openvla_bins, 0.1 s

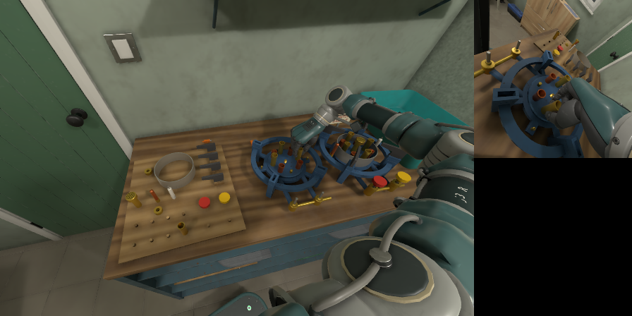R 235 -17 676, -1 67 75, -94 26 -24, 5, tips 14 32 124, 16 60 125, 6 45 63, -11 43 56, -22 42 51. Base. Head -28 48. Camera 583, 0 -67 -74

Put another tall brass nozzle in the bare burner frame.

128 127 127 128 128 128 0 126 115 134 125 140 134 128 128 128 128 128 128 128 128 128 128 128 128 128 128
